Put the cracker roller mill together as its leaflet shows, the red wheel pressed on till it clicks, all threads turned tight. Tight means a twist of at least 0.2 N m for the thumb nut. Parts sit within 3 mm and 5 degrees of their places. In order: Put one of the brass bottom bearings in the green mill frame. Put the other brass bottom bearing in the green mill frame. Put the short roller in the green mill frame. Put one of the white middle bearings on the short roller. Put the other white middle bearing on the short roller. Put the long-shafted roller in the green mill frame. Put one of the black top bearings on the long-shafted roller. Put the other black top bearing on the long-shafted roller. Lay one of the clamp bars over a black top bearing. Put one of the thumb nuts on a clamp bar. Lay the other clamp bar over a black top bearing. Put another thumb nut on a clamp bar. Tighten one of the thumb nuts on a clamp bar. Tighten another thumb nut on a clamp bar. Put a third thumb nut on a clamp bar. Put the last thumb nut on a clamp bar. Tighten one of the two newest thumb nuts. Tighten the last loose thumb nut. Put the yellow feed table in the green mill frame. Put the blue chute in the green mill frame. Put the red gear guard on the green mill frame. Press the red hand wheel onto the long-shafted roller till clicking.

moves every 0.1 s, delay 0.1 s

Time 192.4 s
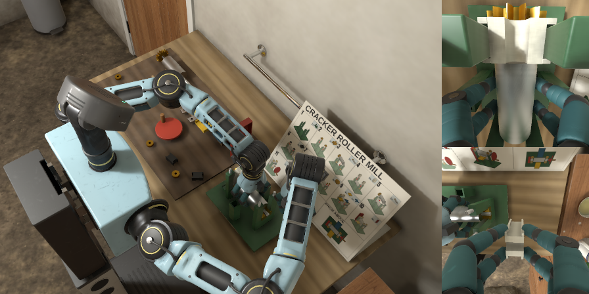C554 R550760387498600502561503421017t519483630i519516630m481516630r481483630e524724317 L523799420500600500579500562042t518530630i519471631m481471631r481529631e463727465

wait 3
L498496501
L498495501
L498493501
L498492501
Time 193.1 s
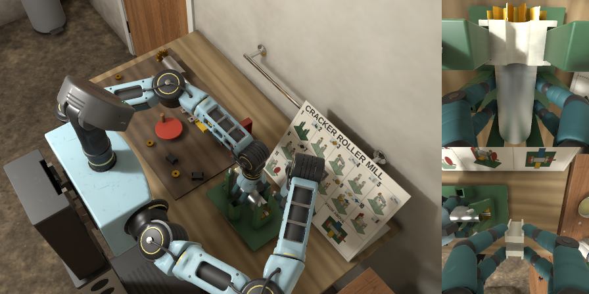C554 R549760387498600502561503421017t519483630i519516630m481516630r481483630e524724317 L523799420500600500579500562042t518530630i519471631m481471631r481529631e463727466

L498492501500500499500
hold
hold
hold
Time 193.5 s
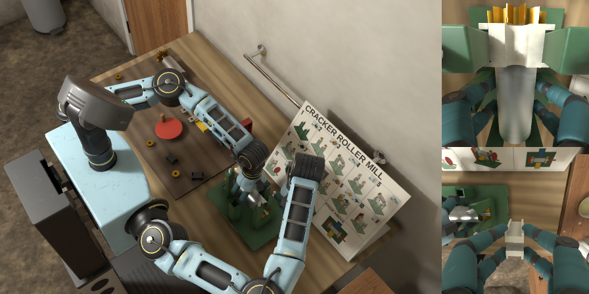C554 R549760387498600502561503421017t519483630i519516630m481516630r481483630e524724317 L523798421500600500579500562042t518530630i519471631m481471631r481529631e462726466

hold
L497495500
L497497500
L497499500
L498500500
hold
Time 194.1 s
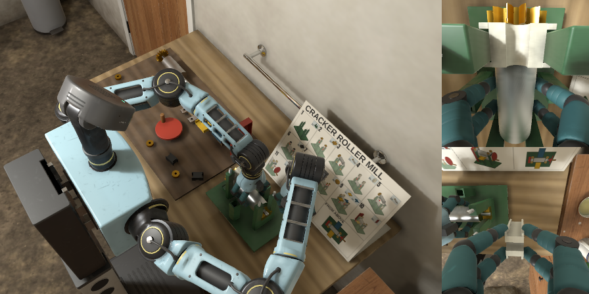C554 R549760387498600502561503421017t519483630i519516630m481516630r481483630e524724317 L523799421500600500579500562042t518530630i519471631m481471631r481529631e463726466

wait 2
Lt500483496i500526492m500526492r500474492
Lt500501500i500501500m500501500r500501500
Lt500502500i500498500m500498500r500502500
Lt500504500i500496500m500496500r500504500
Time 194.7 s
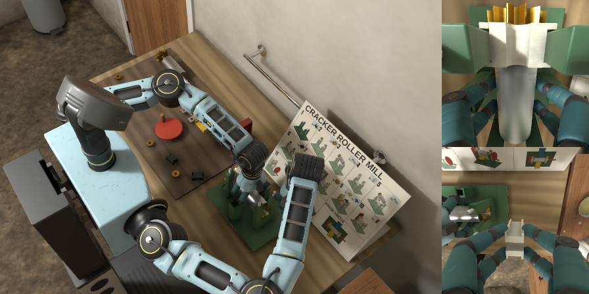C554 R549760387498600502561503421017t519483630i519516630m481516630r481483630e524724317 L523799421500600500579500561045t518531630i519470631m481470631r481531631e463727466

Lt500503500i500496500m500496500r500503500
hold
Lm500496500
hold
Lm500496500
Lm500495500
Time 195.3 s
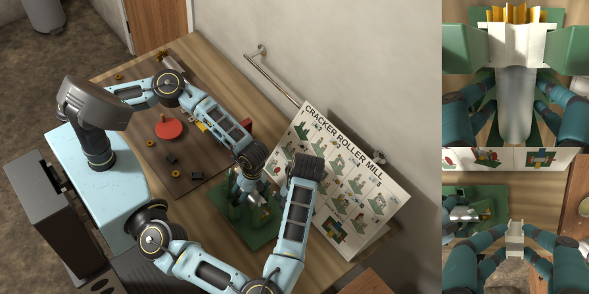C554 R549760387498600502561503421017t519483630i519516630m481516630r481483630e524724317 L523799421500600500579500562053t518535630i519466631m481467631r481535631e463727466

L497492500
L497480500m500495500
L498461502m500495500
L499444507500499500500i500499500r500501500
R496496504 L500436515500497500500m500501500
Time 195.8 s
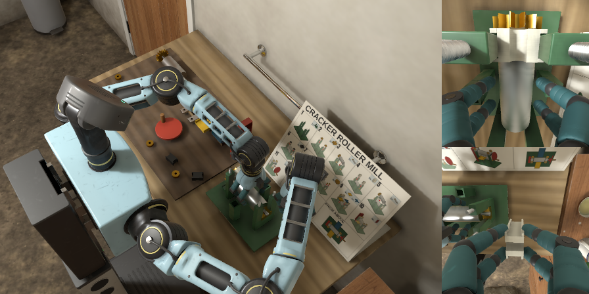C554 R549760387498600502561503421017t519483630i519516630m481516630r481483630e524724317 L523792421501600500579500562053t518535630i519466631m481463631r481535631e462724466

R491492510 L501439525500494500500t500501501
R485489519 L502452538500491500500i500499500r500501500e489477514
R478490528 L503468553500488501500
R474496534501500500500 L504483564500486501500
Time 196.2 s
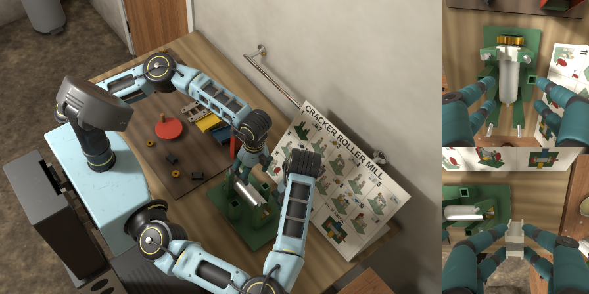C554 R547758390498600502561503421017t519483630i519516630m481516630r481483630e525722319 L523771429501600500575500567055t518536631i519465631m481464631r481535631e458714470

R472507536 L504494571500485500500
R475514532e508493520 L504502565500486500500
R480516524e506495516 L502506552501488500500
R487512515 L501506533501492500500
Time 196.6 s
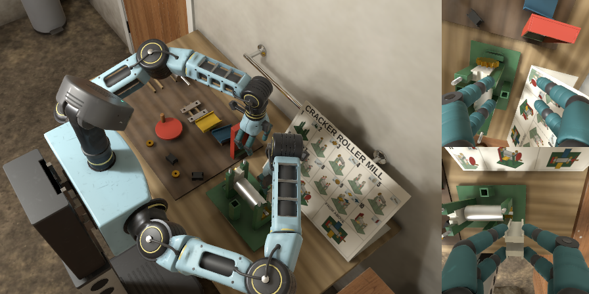C554 R538759402498600502561503421017t519483630i519516630m481516630r481483630e529719327 L525768452500600499562500579055t518536631i519465631m481464631r481536631e453712481

R492506507501500501500 L499504516
L499501505
R498500500
hold
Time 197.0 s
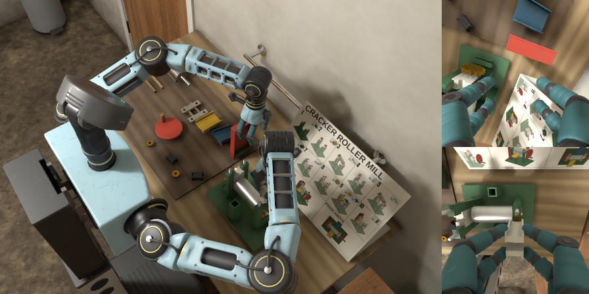C554 R534762406498600503561503421017t519483630i519516630m481516630r481483630e529718329 L525769461500600500556500583055t518536631i519465631m481464631r481536631e451714484

hold
R499508500501500500500
R499517499502500501500t500518492i500472485r500530483
R499519499
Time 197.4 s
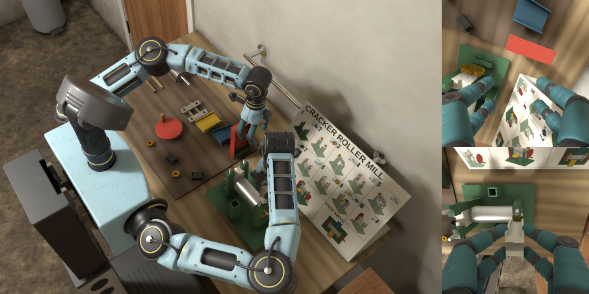C554 R534763406497600503561504421017t519483630i519516630m481516630r481483630e529719329 L525769461500600500556500583055t518536631i519465631m481464631r481536631e451714484

R499515500
R499510501t500519492i500470484m500469481r500531482
R499507501
R498504500m500468481r500532482
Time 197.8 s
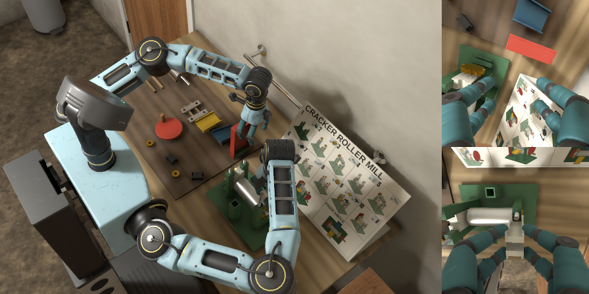C554 R535770406496600504561506421017t519483630i519516630m481516630r481483630e530721328 L525769461500600500556500583055t518536631i519465631m481464631r481536631e451714484

hold
hold
hold
R499508500 L492495510500501500500t500503500i500496500m500497500r500503500
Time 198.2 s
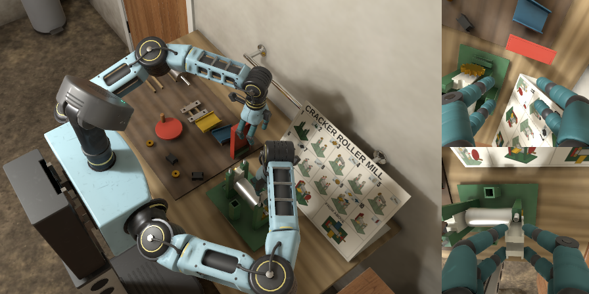C554 R535771406496600504561506421017t519483630i519516630m481516630r481483630e530722328 L525769461500600500556500583055t518536631i519465631m481464631r481536631e451714484

R499518500 L484490522500502500500
R498526500 L473490539500503500500i500497500
R498529501 L464493553500504500500
R498528501 L458498563500505500500
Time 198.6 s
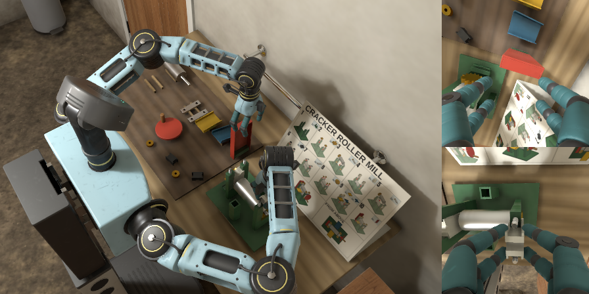C554 R535778406496600504561506421017t519483630i519516630m481516630r481483630e530723328 L519767470501600500558499581061t518539631i519461631m481462631r481538631e446712490

R498526500 L455503568500506501500
R498520500 L453509569500506501500
R499514500e501501502 L453513570500506501500
R499508500 L453517570500506501500
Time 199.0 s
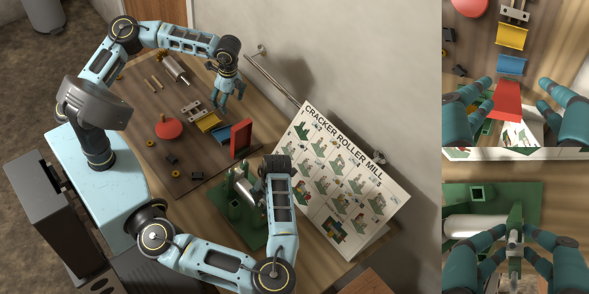C554 R535787406496600504561506421017t519483630i519516630m481516630r481483630e530727327 L503768493501600500564499577061t518539631i519461631m481461631r481538631e429713505

L453518570500506501500e455511521
L453519569501506501500
L454518568501505501500
L454518568501505501500
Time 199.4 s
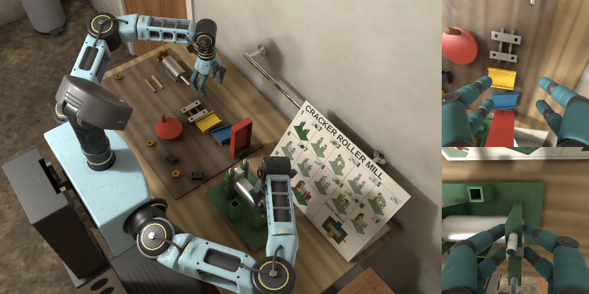C554 R535788406496600505561506421017t519483630i519516630m481516630r481483630e530726327 L486775518501600499570500572061t518539631i519461631m481461631r481538631e410717513

L454519569501506501500
L454519569501506501500
L454518569501506501500
L454519568501506501500
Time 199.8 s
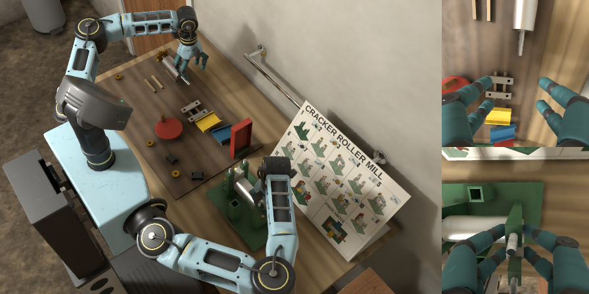C554 R535788406496600505561506421017t519483630i519516630m481516630r481483630e530726327 L469781542501600499575500567061t518539631i519461631m481461631r481538631e398723516

L456520565501505500500e492508501
L462524555501504500500e498510501
L471527543502503500500e503510501
L481530527
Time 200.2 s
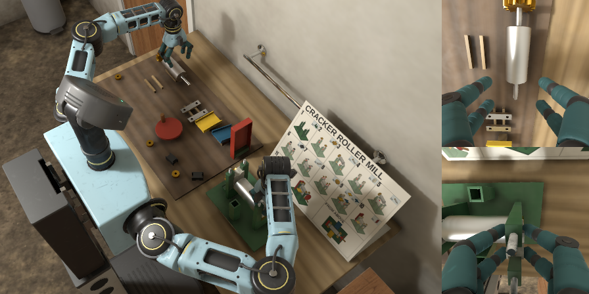C554 R535788406497600505561506421017t519483630i519516630m481516630r481483630e530726327 L454789564501600498578500562061t518539631i519461631m481461631r481538631e394727516

L489530515
L494521506501501501500
hold
hold
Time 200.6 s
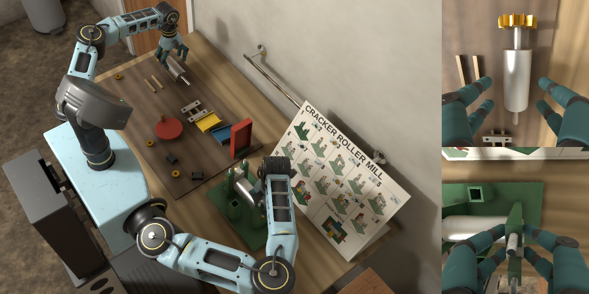C554 R535788406497600505561506421017t519483630i519516630m481516630r481483630e530726327 L450799569500600499579501561061t518539631i519461631m481461631r481538631e395731517

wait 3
L500500499
hold
hold
L500499499
hold
hold
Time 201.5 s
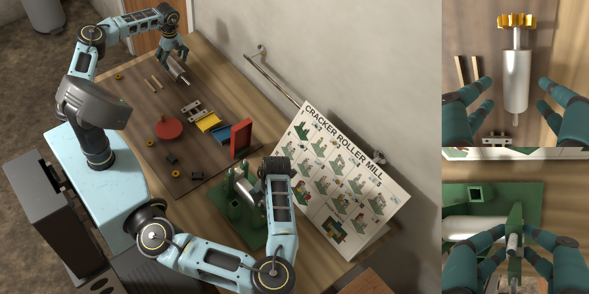C554 R535788406497600505561506421017t519483630i519516630m481516630r481483630e530726327 L450799569500600500580500560061t518539631i519461631m481461631r481538631e395731517

Rt500509497i500484494m500483493r500517493 L499508500
Rt500501500i500501500m500501500r500501500 L499517501
Rt500498500i500502500m500502500r500498500 L499524501
R499499500t500496500i500503500m500503500r500496500 L499524501
R499490499t500495500i500503500m500503500r500495500 L499520500
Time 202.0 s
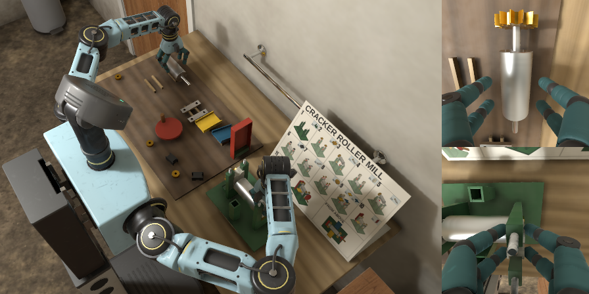C554 R535788406497600505561506421021t519482630i519519631m481519631r481482631e530726328 L450804570500600500580501560061t518539631i519461631m481461631r481538631e397733517

R499478499t500497500 L499515499501500499500
R499465499r500498500 L499508499
R499457499t500499500i500502500m500502500r500498500
R499460499t500498500i500502500m500502500r500498500
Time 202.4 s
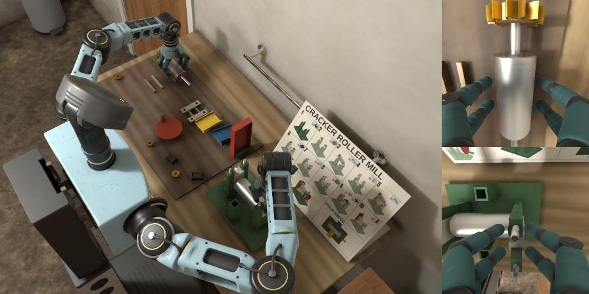C554 R534781406497600505561506421028t519478630i519522631m481522631r481478631e530725327 L450810570500600500580500560061t518539631i519461631m481461631r481538631e398735517

R499468499i500502500
R500481499t500498501
R500491499m500501500
hold
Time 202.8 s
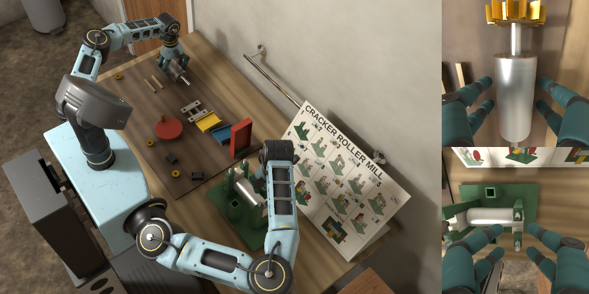C554 R534769406497600505561506421032t519476631i519524631m481524631r481476631e530721328 L450811570500600500580500560061t518539631i519461631m481461631r481538631e397736517

hold
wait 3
R500501498
hold
hold
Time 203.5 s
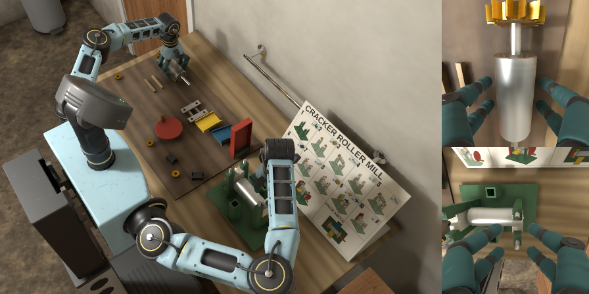C554 R535769406496600504561506421033t519475631i519524631m481524631r481476631e530721328 L450811570500600500580500560061t518539631i519461631m481461631r481538631e397735517

hold
R491496506500503500500 Lt500494500i500506500m500506500r500494500
R480492515499506500500 Lt500497500i500505500m500505500r500495500
R465492528499511499500e506481530 Lt500486498i500522497m500521497r500478497
R453494539498515499500 Lt500495500i500505500m500505500r500495500
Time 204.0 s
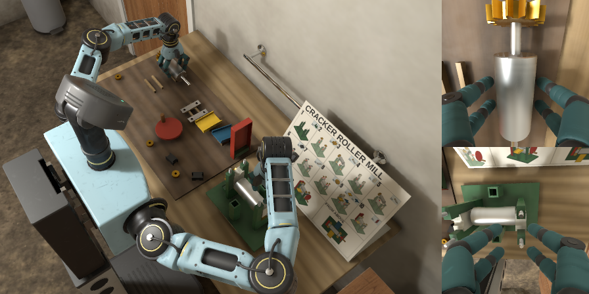C554 R532768408497600504558505419033t519475631i519524631m481524631r481476631e530720330 L450810570500600500580500560054t518535631i519465631m481465631r481535631e397735517

R442497545498519500500 Lt500495500i500499500m500499500r500501500
R437500548499520500500 Lt500489498i500518496m500518496r500482496
R438504546499520500500 Lt500477493i500537486m500537486r500463486
R442509543500518500500e494483562 Lt500468487i500549474m500550474r500452475
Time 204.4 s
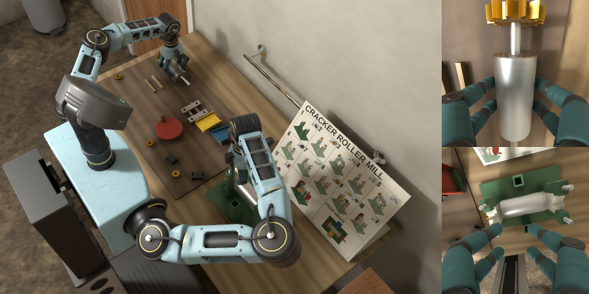C554 R513766423499600502540502408033t519475631i519524631m481524631r481476631e532712348 L450811570500600500580500560045t518530631i519468631m481468631r481530631e397736517

R451521535500516500500 Lm500548474
R460535529500513500500 L500498499t501470488i500547475m500547475r500455476
R467552523500511501500 L500490498t501471489i500545477m500545477r500456477
R471564521501509501500 L500479498t500472489i500544478m500545478r500457478
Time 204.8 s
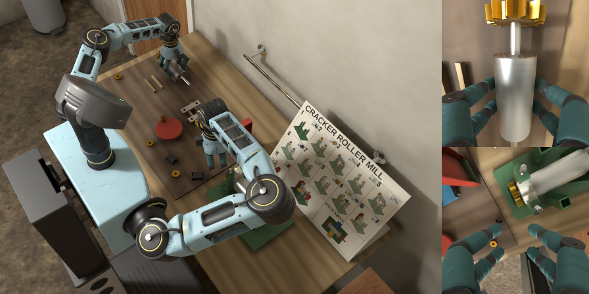C554 R494773437500600500520500402033t519475631i519524631m481524631r481476631e529708369 L450811570500600500580500560042t518528630i519470631m481470631r481528631e398735517

R473568518501508500500 L500465499
R475564514501507500500 L500453497i500544479m500544479r500458479
R480552509502506500500e490522533 L499452496i500543479
R486538506502505500500 L500453495t501473489
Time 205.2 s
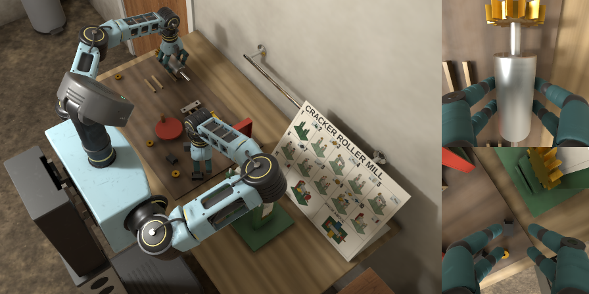C554 R484797445500600498510498400033t519475631i519524631m481524631r481476631e526716385 L450804571500600500580500561042t518529630i519470631m481470631r481529631e395733517

R493522503 L500466497m500543479
hold
hold
Lt500472489i500544478m500544478r500457478
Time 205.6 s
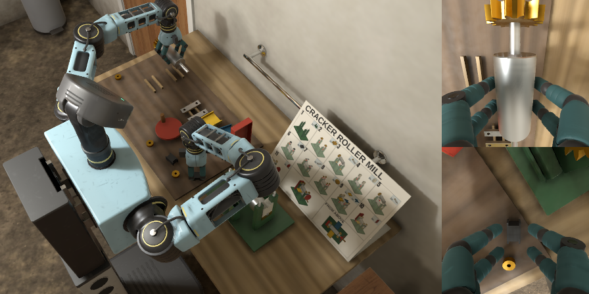C554 R481807447500600499505499400033t519475631i519524631m481524631r481476631e523721391 L450793570500600500580500560042t519528630i519470631m481470631r481529631e394730517

hold
R499499497
hold
R499499497
R499499496
hold
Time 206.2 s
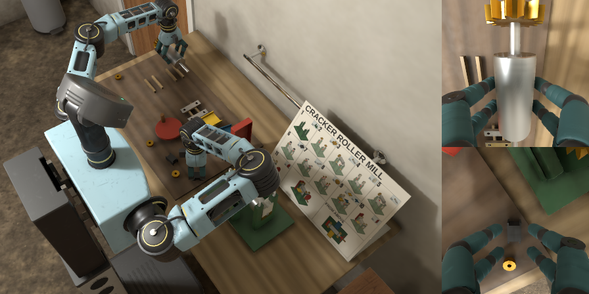C554 R480807447500600500505500400033t519475631i519524631m481524631r481476631e523720391 L450793571500600500580500560042t519528630i519470631m481470631r481529631e394730517

hold
hold
R498508498
R498517499501501500500
R498520499
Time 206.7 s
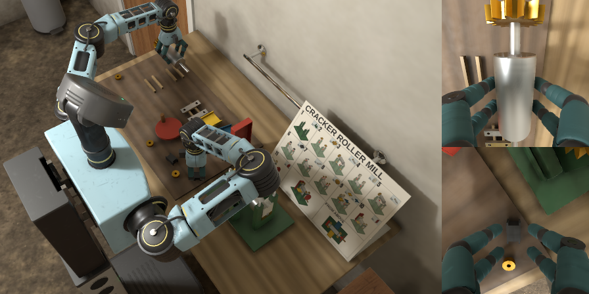C554 R480808447500600500505500400033t519475631i519524631m481524631r481476631e523721391 L450793571500600500580500560042t519528630i519470631m481470631r481529631e394730517

R499516498
R499510497
R499504497
hold
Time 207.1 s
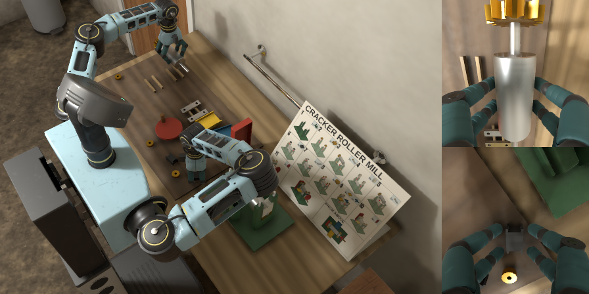C554 R480814447500600500504500400033t519475631i519524631m481524631r481476631e523724393 L450793571500600500580500560042t519528630i519470631m481470631r481529631e394730517

hold
Rt500505500i500495500m500496500r500504500
hold
Rt500506500i500495500m500496500r500504500
Rt500505500i500495500m500496500r500504500
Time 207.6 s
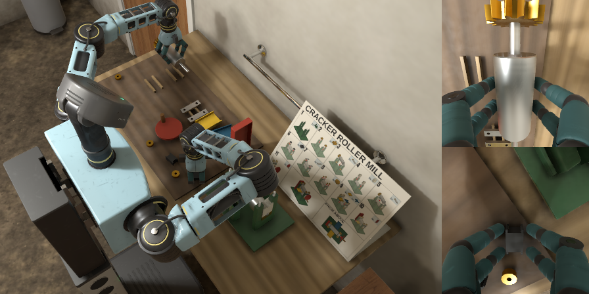C554 R480814447500600500505500400026t519479631i519521631m481522631r481478631e523724393 L450793571500600500580500560042t519528630i519470631m481470631r481529631e394730517

Rm500496500r500504500
Rt500505498i500492498m500493498r500507498
Rt500516493i500475489m500477490r500523490
Rt500525487i500464478m500466480r500534480
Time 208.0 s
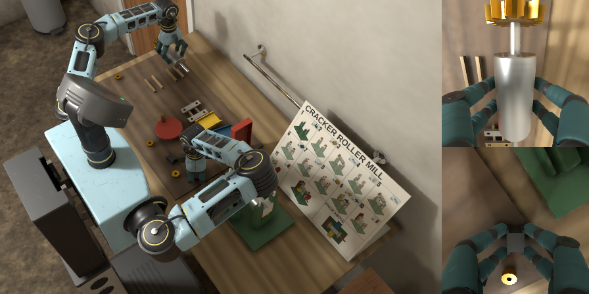C554 R480814447500600500505500400020t519482631i519519631m481519631r481482631e523724393 L450793571500600500580500560042t519528630i519470631m481470631r481529631e394730517

R499498497t500522489i500467481m500469483r500530483
R499490497t500520490i500469482m500471484r500528485
R500479498t500519491i500469483m500471485
R500468498
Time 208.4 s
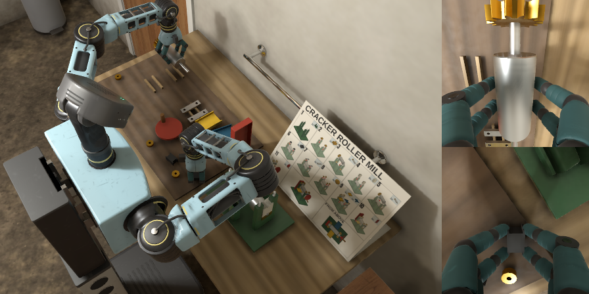C554 R480814447500600500504500400017t519484630i519517631m481517630r481484630e523724393 L450793571500600500580500560042t519528630i519470631m481470631r481529631e394730517

R500461497t500520491i500468482m500471484
R499463497
R499470497
R499482497
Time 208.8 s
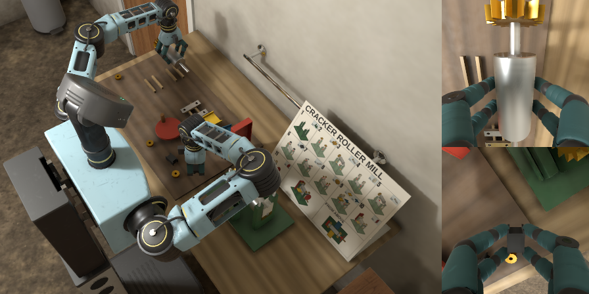C554 R480801447500600501505501400017t519484630i519517631m481517630r481484630e524718390 L450793571500600500580500560042t519528630i519470631m481470631r481529631e394730517

hold
hold
hold
hold
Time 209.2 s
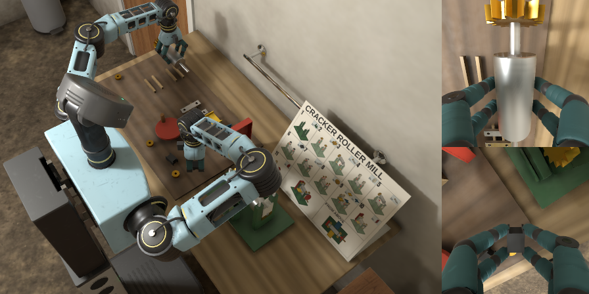C554 R480797447500600500505500400017t519484630i519517631m481517630r481484630e524716389 L450793571500600500580500560042t519528630i519470631m481470631r481529631e394730517

B495494500
B486483499
B476472499
B469464499
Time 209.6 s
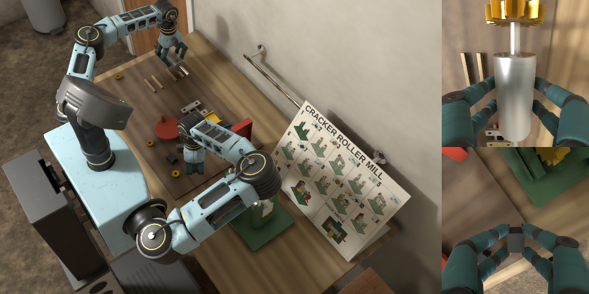C554 R480797442500600499504499400017t519484630i519517631m481517630r481484630e524716384 L450795566500600499580500560042t519528630i519470631m481470631r481529631e394730513

L499488491 B464458499
B463455499
B464457499
L500495500 B469463499
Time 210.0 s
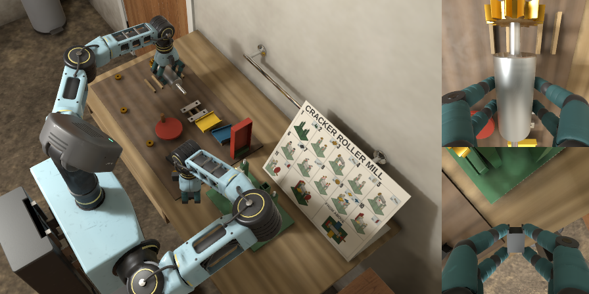C554 R478797416500600501504501400017t519484630i519517631m481517630r481484630e522716361 L449793540501600500580500560042t519528630i519470631m481470631r481529631e393730490

B475471499
B484482499
B494493499
hold
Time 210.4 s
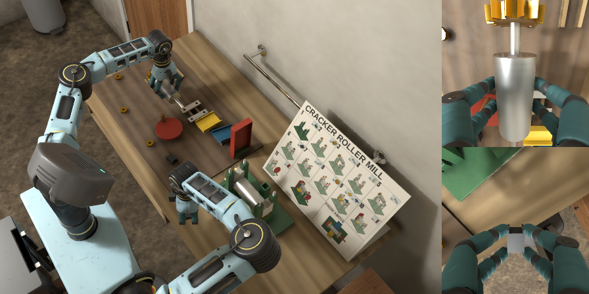C554 R477797402500600501504501400017t519484630i519517631m481517630r481484630e521716345 L448793525501600500580499560042t519528630i519470631m481470631r481529631e393730473

hold
R500499498
hold
hold
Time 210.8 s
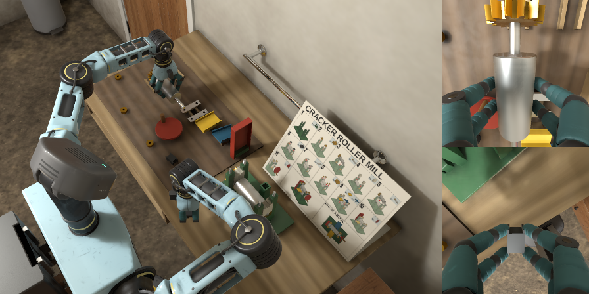C554 R478797404500600500504500400017t519484630i519517631m481517630r481484630e521716344 L449794527500600499580500560042t519528630i519470631m481470631r481529631e393730473

hold
hold
R501500498 L500491497500500500500
R507499491500503500500 L504483489
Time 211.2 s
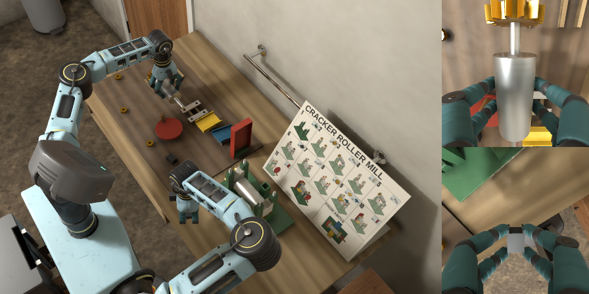C554 R478797403500600500504500400017t519484630i519517631m481517630r481484630e521716344 L449793526500600500580500560042t519528630i519470631m481470631r481529631e393730473

R515498483501506500500 L510475479
R527498474501511500500 L519467466
R536499468500514500500t500519491i500468481 L526463456
R542499465500516500500 L532465449
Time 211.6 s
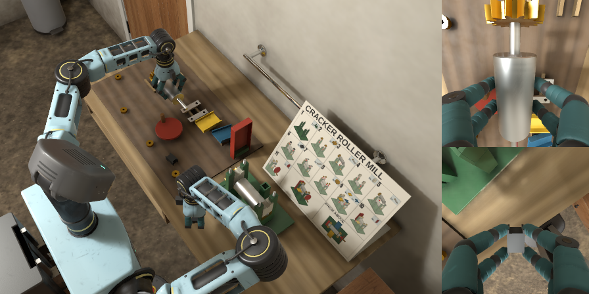C554 R484797398500600501495501400017t519484630i519517631m481517630r481484630e524716338 L453787519501600500580499560042t519528630i519470631m481470631r481529631e391728473

R541499465500516500500 L535470445
R534500471499514499500t500520491i500467480m500470484r500529485 L536475443
R524499478499510499500i500466480m500469483r500530484 L536478441e521488497
R513499486499506499500 L536479441e526488496
